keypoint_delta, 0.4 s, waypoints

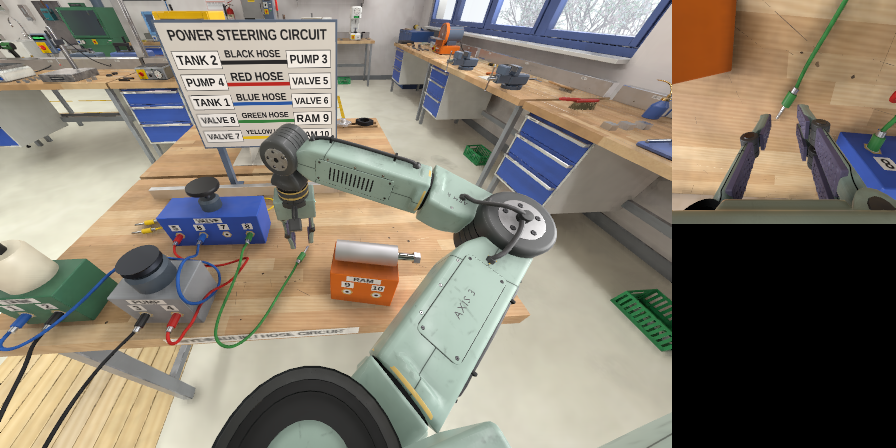R -89 424 390, -1 100 7, -99 0 -13, 33. Base. Head -16 44. Camera 500, 0 69 72, 100 0 0

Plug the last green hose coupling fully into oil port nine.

R500500500 B501546460
